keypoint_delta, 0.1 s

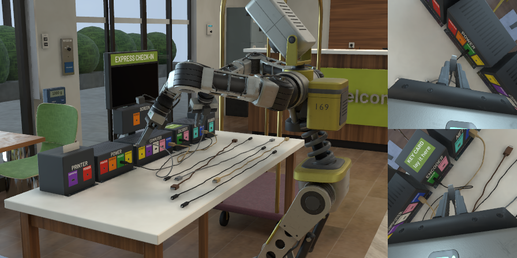R 23 391 2092, -18 87 47, 94 0 35, 15. L -188 394 1733, -49 86 -10, -19 0 98, 15. Base. Camera 523, 0 20 98, 100 0 0

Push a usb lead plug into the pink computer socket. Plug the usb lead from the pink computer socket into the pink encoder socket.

R505504517503499498474499492 L522504538503500500493500528 B500500500
